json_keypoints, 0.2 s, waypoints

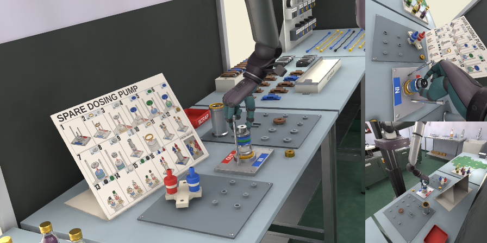R 490 4 913, 4 -4 -100, 62 78 0, 16, tips 16 24 124, 15 66 125, 6 44 74, -10 40 66, -22 39 60. Base. Camera -12 1119 1369, 50 -80 -32, -86 -49 -13
{"arm": {"points": [485.2, 7.9, 1033.3, 479.1, -10.4, 913.5, 501.7, 17.8, 913.5], "thumb": [16.0, 23.7, 124.2], "index": [14.9, 66.0, 125.1], "middle": [6.3, 43.7, 73.7], "ring": [-9.6, 40.1, 65.9], "little": [-21.5, 38.8, 59.7]}, "base": [0.0, 0.0, 0.000]}

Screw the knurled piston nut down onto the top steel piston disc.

{"arm": {"points": [487.4, 1.5, 1033.6, 479.3, -11.1, 913.7, 492.0, 15.3, 913.6], "thumb": [16.0, 30.7, 123.2], "index": [15.9, 62.0, 124.1], "middle": [6.3, 43.7, 72.7], "ring": [-9.6, 40.1, 64.9], "little": [-21.5, 38.8, 58.7]}, "base": [0.1, -0.1, -0.001]}
